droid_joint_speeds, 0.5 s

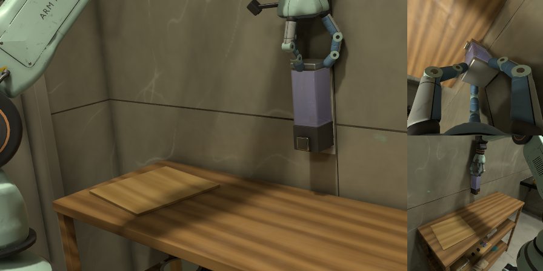R joints 15 28 64 4 75 -18, 569 -139 283, 6 1 -100, 100 3 6, 49, tips 0 -23 144, 33 17 146, -34 17 146. Torso joints 246. Base. Camera -345 -784 448, 67 70 -25, 70 -71 -10

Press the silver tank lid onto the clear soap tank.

[0.00, 0.01, 0.03, 0.00, -0.04, 0.00, 0.76, 0.000, 0.000, 0.000, 0.000, 0.003, -0.002, 0.000, 0.000, 0.000, 0.000, 0.000, 0.000, 0.000]
